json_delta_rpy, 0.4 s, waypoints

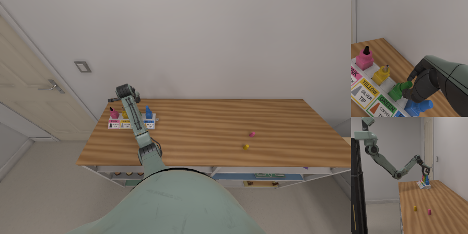R 681 350 149, 0 0 -100, 97 24 0, 15, tips 20 33 149, 21 78 150, 8 54 77, -13 50 70. Base. Head 5 50. Camera 107 6 758, 64 5 -77, 8 -100 0

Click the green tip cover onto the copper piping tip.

{"arm": {"position": {"x": 0.1, "y": 0.2, "z": 11.3}, "grip": 0.12, "thumb": {"thumb_x": 0.0, "thumb_y": 0.3, "thumb_z": 0.0}, "index": {"index_x": -0.7, "index_y": 0.4, "index_z": -0.1}, "middle": {"middle_x": 0.1, "middle_y": -1.8, "middle_z": 9.9}, "ring": {"ring_x": 0.0, "ring_y": -1.1, "ring_z": 8.3}}, "base": {"forward": 0.1, "left": 0.0, "turn_left": 0.0}, "head": {"pan": 0.1, "tilt": 0.0}}
